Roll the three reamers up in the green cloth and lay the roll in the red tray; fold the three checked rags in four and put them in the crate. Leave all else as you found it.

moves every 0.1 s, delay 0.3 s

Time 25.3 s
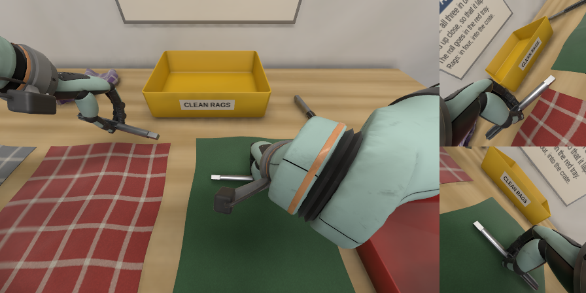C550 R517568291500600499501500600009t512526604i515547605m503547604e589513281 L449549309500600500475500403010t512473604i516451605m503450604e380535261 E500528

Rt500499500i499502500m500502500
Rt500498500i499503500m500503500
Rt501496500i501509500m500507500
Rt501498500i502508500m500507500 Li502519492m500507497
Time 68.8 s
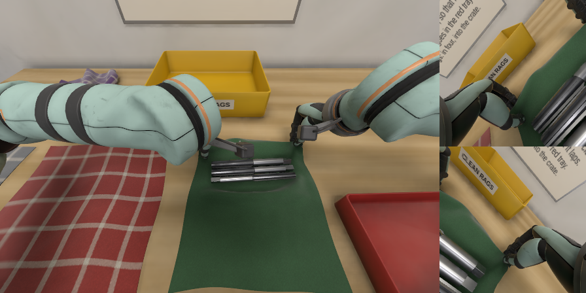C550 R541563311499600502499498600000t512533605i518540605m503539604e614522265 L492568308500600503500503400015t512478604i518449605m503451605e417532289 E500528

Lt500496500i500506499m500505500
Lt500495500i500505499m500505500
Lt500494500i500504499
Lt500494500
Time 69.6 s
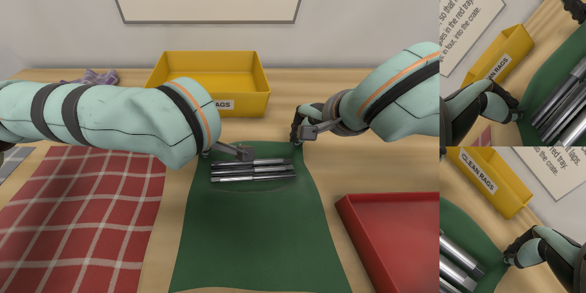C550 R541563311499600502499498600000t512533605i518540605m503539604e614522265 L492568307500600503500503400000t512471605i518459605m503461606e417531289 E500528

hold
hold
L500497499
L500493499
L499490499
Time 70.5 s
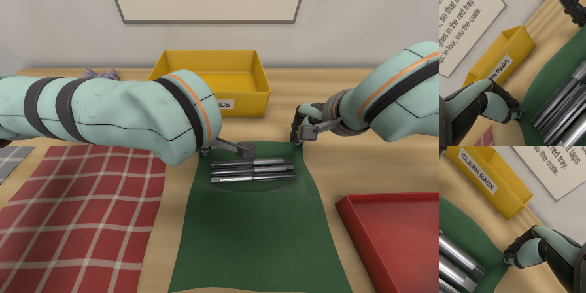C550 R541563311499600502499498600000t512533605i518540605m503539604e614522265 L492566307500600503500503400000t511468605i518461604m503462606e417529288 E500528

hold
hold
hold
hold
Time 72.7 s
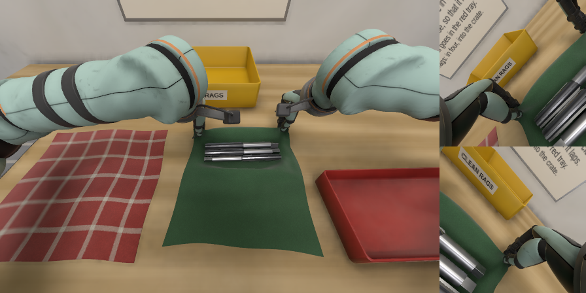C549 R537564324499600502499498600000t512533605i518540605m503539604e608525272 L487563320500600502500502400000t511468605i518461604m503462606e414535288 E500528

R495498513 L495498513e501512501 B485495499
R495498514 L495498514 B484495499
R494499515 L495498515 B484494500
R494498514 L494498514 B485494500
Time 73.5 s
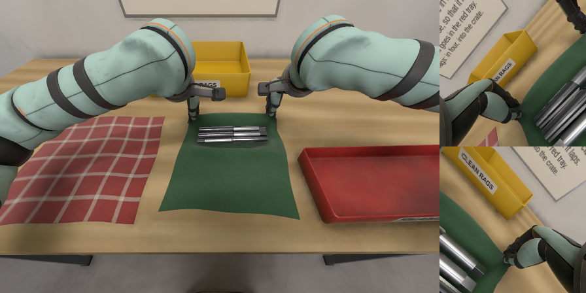C549 R533564337500600502499498600000t512533605i518540605m503539604e600527279 L483563333500600502500502400000t511468605i518461604m503462606e414541288 E500528

R495498513 L495498512 B486495500
R495499513 L495499513 B486495500
R495499512 L495498513 B486495500
R496498511501501500500 L496497511 B487495500
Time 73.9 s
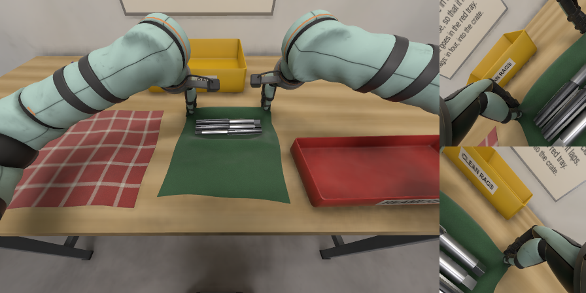C549 R531563343499600502499498600000t512533605i518540605m503539604e596529281 L481563339500600502500502400000t511468605i518461604m503462606e415542287 E500528

R496498510 L496498510 B488496500
R496498510 L496499510 B489496500
R496498510 L496499509 B490496500
R497498509 L497498509 B490497500
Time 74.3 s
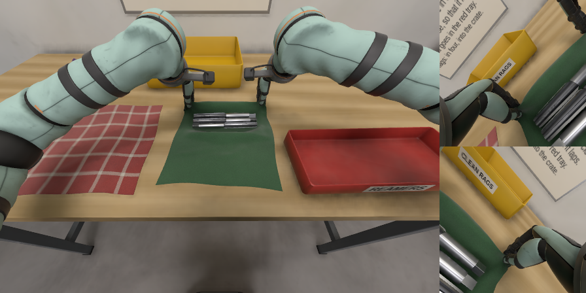C549 R528564350500600502500498600000t512533605i518540605m503539604e591530285 L478563346500600502500502400000t511468605i518461604m503462606e415543288 E500528

R497498507 L497498508 B491497500
R497498505 L497498505 B492497500
R498498505 L498498505 B493497500
R498499505 L498498505 B494498500
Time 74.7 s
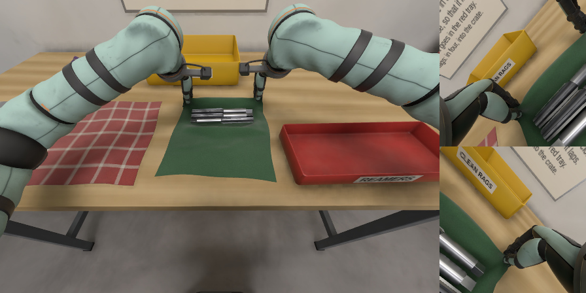C550 R527564355500600502500498600000t512533605i518540605m503539604e587530286 L477563351500600502500502400000t511468605i518461604m503462606e416544289 E500528

R498498504 L498498504 B495499500
R499498503 L498499502 B496499500
R499498501 L499498501 B497499500
L500498500
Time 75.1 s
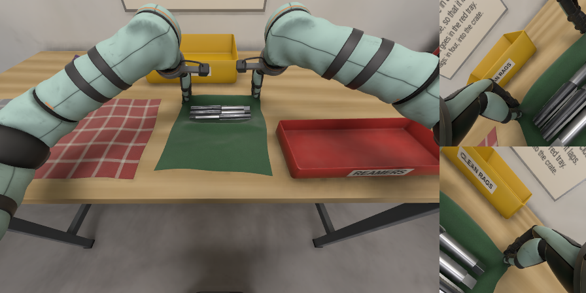C549 R526564357500600503500497600000t512533605i518540605m503539604e585531287 L476563353500600503500503400000t511468605i518461604m503462606e417544289 E500528

hold
hold
hold
hold
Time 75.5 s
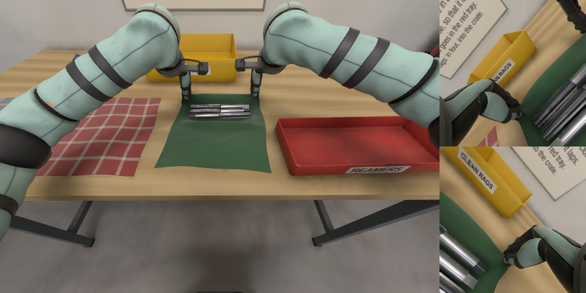C549 R525563359499600503500497600000t512533605i518540605m503539604e584531288 L475563355500600503500503400000t511468605i518461604m503462606e417544289 E500528

hold
E500491
E500479
E500473
hold
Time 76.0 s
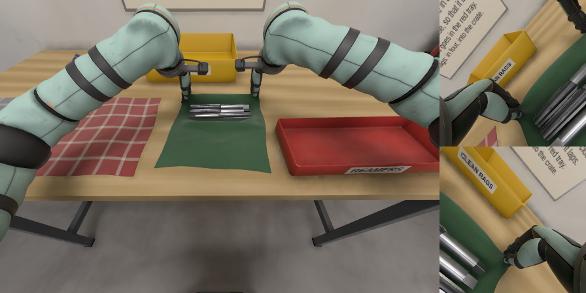C549 R525563359500600503500497600000t512533605i518540605m503539604e584531288 L475563355500600503500503400000t511468605i518461604m503462606e417544289 E500528

hold
hold
hold
hold
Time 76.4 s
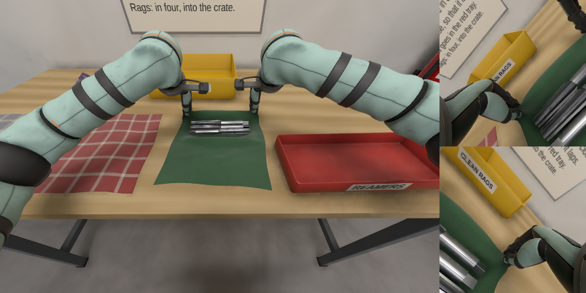C544 R525565357500600503500497600000t512533605i518540605m503539604e584532286 L475565353500600503500503400000t511468605i518461604m503462606e417546288 E500523

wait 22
R500496496501500500500 L499496497501500500500
R500494494 L498494495502500500500
R501492492502500500500 L497493493502500500500
R501492490503499500500 L497493492502500500500
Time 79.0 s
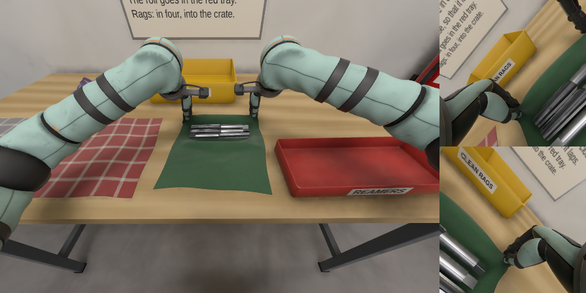C544 R525565357500600503500497600000t512533605i518540605m503539604e584533286 L475565353500600503500503400000t511468605i518461604m503462606e417546287 E500522

R500493489503499500500 L497494491503500500500
R500495489502500500500 L497495491503500500500
R500496489502500499500 L498496491503499500500
R500497489503500499500 L498497490504499500500
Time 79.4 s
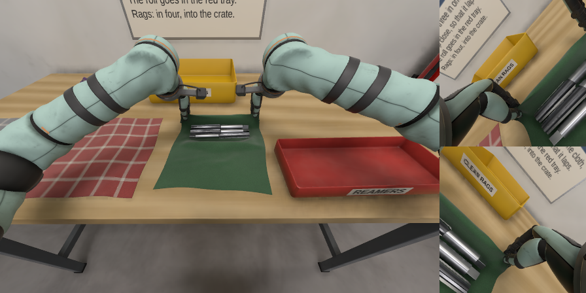C544 R525563354500600507500493600000t512533605i518540605m503539604e587532285 L474563351500600507500507400000t511468605i518461604m503462606e415546287 E500522

R501498488504500500500 L499497489504500500500
R500499488504500500500 L499497489503500500500
R500498488504500500500 L499498489503500500500
R500498488504500500500 L500499489504500500500
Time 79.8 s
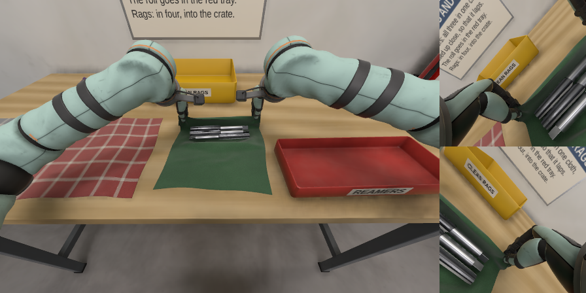C544 R525562350500599511499489599000t512533605i518540605m503539604e590531284 L474562348500599512501512401000t511468605i518461604m503462606e411546285 E500522

R500499488504500500500 L499499490504500500500
R500499488504500500500 L499499490504500500500
R500500488504500500500 L500499489504500500500
R501501488504500500500 L500500489504500500500
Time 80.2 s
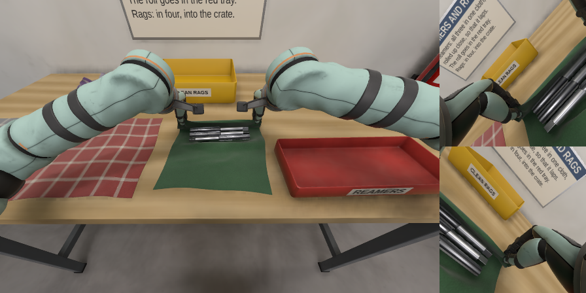C544 R525562345500598518499482598000t512533605i518540605m503539604e593531282 L474562343500598518501518402000t511468605i518461604m503462606e409546284 E500522

R501500490503500500500 L499501492503500500500
R500500493502500500500 L499500494502500501500
R500499496 L500499496
hold
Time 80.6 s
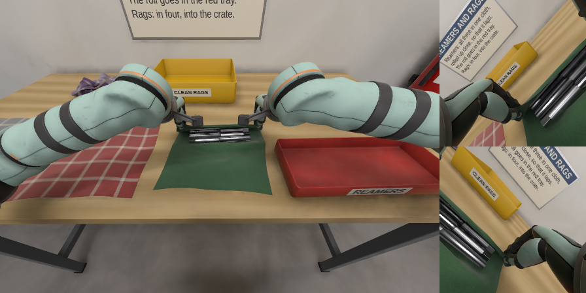C544 R526563340500597524499476597000t512533605i518540605m503539604e596531280 L474563339500597525501525403000t511468605i518461604m503462606e406548283 E500522

hold
hold
R500499496501500500500 L499498497
R500499494 L499498494501500500500
R500499492501500500500 L499499492502500500500
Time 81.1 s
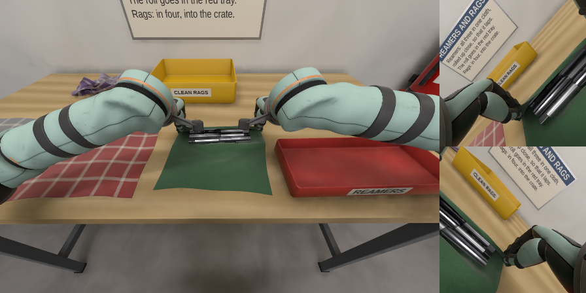C544 R526563339500597525500475597000t512533605i518540605m503539604e597531280 L474563338499597526501526403000t511468605i518461604m503462606e405548282 E500522

R501499491502500500500 L500499491
R501499491 L500499491501500500500
R501500491501500499500 L499499490502500500500
R500500490502500499500 L499499490
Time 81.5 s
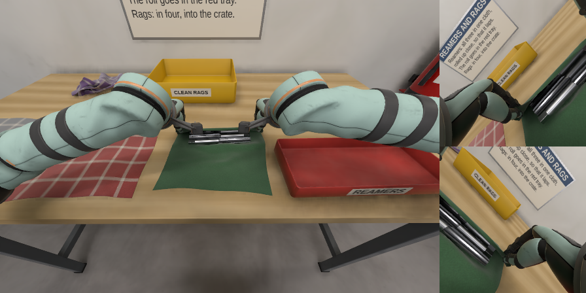C544 R525563337500596527500473596000t512533605i518540605m503539604e597531280 L473563337499596527501527404000t511468605i518461604m503462606e404548282 E500522

R500500490 L499500491
R501500491 L499500491501500500500
R501500491 L499500491
R500501491501500500500 L500501491
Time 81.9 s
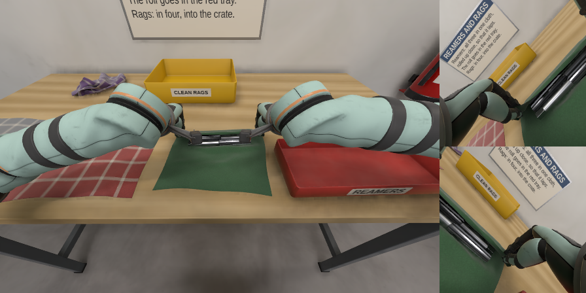C544 R526564334500596529499471596000t512533605i518540605m503539604e598531279 L473564333500596529501529404000t511468605i518461604m503462606e403548281 E500522

R500501491 L500501491
R501500492 L500500492500501500500
R501499495 L499500494
R500499497 L499499496500500500500
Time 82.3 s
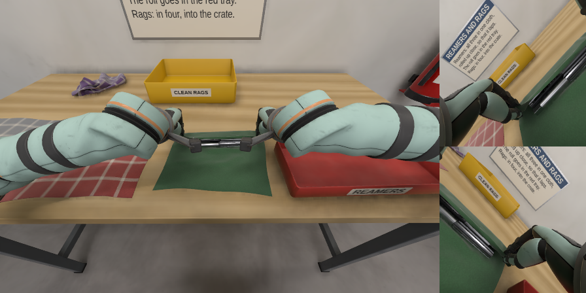C544 R526565330500595530499470595000t512533605i518540605m503539604e599531278 L473565330500595530501530405000t511468605i518461604m503462606e402548281 E500522

R500499498
hold
hold
hold
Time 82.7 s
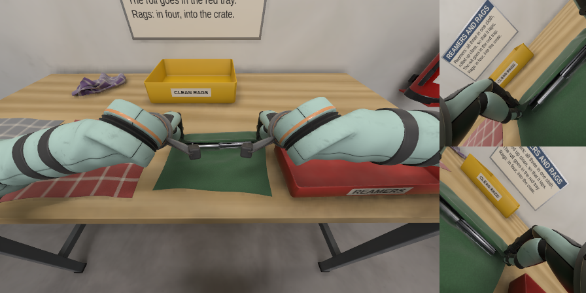C544 R526565328500595531499469595000t512533605i518541605m503539605e600531278 L473565327500595531501531405000t511468605i518461604m503462606e402548280 E500522

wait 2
R500499497 L499499497
R500500496 L499500496
R501500495 L499501495
R501501494 L500501494
R500502494 L500502493
R500503495 L500502494
